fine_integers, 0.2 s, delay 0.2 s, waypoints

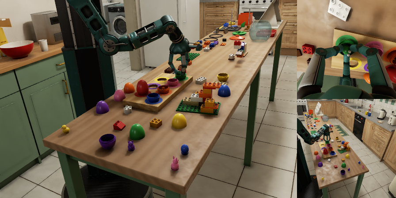R 19 452 63, 0 0 -100, 63 -77 0, 20, tips 0 -18 152, 17 10 152, -15 9 153. Base. Camera 1240 278 487, -91 1 -41, 4 100 -8
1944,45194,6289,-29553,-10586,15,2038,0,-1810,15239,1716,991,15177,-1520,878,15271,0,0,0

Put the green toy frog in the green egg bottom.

1951,45163,6273,-29581,-10490,-54,2048,0,-1911,15241,1818,992,15178,-1627,882,15280,-23,0,0
